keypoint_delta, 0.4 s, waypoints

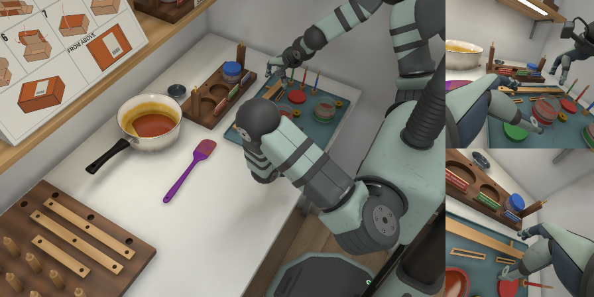R 204 864 1049, 7 100 -1, -52 4 86, 75, tips 12 -5 104, 20 82 106, 5 83 105, -8 34 56. L 184 880 859, 47 40 78, 85 1 -52, 81, tips 13 7 104, 20 -86 105, 5 -86 105, -9 -34 55. Base. Camera 971, 3 76 65, 100 -3 0

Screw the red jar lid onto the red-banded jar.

R570514495484501489508498511t500499500i500503498m500500500r500500500 L501500500499500499499499499t500500500i500500500m500500500r500500500 B500500500
